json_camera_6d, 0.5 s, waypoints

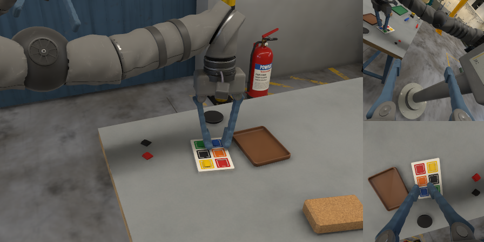R 79 44 825, 1 90 44, -99 7 -11, 22. L -326 -251 909, 20 83 -51, -84 -12 -53, 124. Camera 516, 0 -83 -56
{"right": {"position": [0.079, 0.044, 0.825], "rotation": [0.132, 0.439, -0.889, -0.991, 0.070, -0.113], "gripper": 0.022}, "left": {"position": [-0.326, -0.251, 0.909], "rotation": [0.508, -0.537, -0.674, -0.837, -0.122, -0.533], "gripper": 0.124}}

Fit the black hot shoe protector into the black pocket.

{"right": {"position": [0.078, 0.035, 0.820], "rotation": [0.135, 0.440, -0.888, -0.991, 0.072, -0.115], "gripper": 0.017}, "left": {"position": [-0.326, -0.251, 0.909], "rotation": [0.507, -0.537, -0.674, -0.837, -0.122, -0.533], "gripper": 0.124}}
